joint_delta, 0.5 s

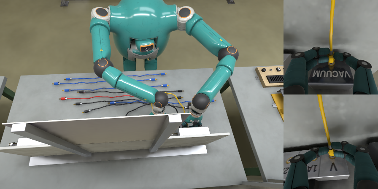R joints 109 23 -78 63 74 -78 -20, 634 37 62, 34 -1 -94, 9 100 2, 8, tips 0 -14 130, 12 9 132, -12 14 131. L joints 98 58 -74 81 82 -75 -47, 636 211 59, 26 -2 -97, 6 100 -1, 8, tips 0 14 130, 12 -10 130, -12 -12 132. Torso joints 435. Base. Camera 838 -82 931, -43 6 -90, 7 100 3

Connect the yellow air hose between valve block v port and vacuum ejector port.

R501494501481500503489492t500520485i500484489m500481489 L502495501486500500493492t500480485i500515491m500519489 B500500500
